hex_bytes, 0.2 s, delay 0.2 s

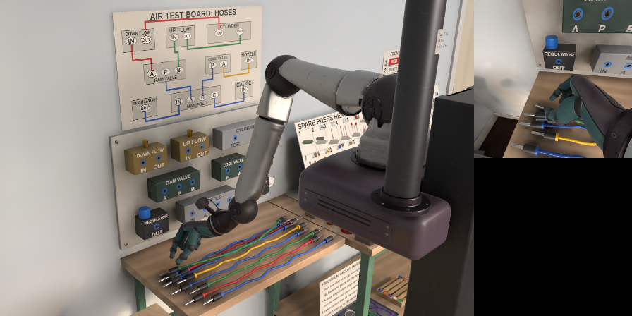R -162 707 1131, -52 79 -33, -54 0 84, 9, tips 15 30 124, 15 64 126, 6 44 74, -10 40 66, -22 40 59. Base. Camera 1604, 0 35 94, 100 0 0

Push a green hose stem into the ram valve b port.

7BF82785F800800800E73800800800800800800800800800800800800800800800800800800
